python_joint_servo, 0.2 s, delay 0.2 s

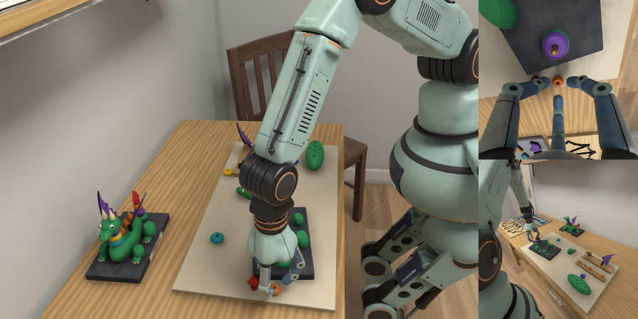R joints -48 47 94 -10 35 -83, 334 408 52, 0 0 -100, -76 65 0, 31, tips 0 -23 147, 21 12 146, -20 12 147. Torso joints 281. Base. Camera 243 934 684, 22 -81 -54, -98 -20 -8
arm.servo_j([-0.842, 0.819, 1.639, -0.169, 0.607, -1.457])
arm.gripper.move(0.031)
arm.move_thumb(0.000, -0.023, 0.147)
arm.move_index(0.021, 0.012, 0.146)
arm.move_middle(-0.020, 0.012, 0.147)
torso.move(0.281)
base.move(0.000, 0.000, 0.000)

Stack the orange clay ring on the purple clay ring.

arm.servo_j([-0.842, 0.837, 1.645, -0.191, 0.574, -1.434])
arm.move_middle(-0.021, 0.012, 0.147)
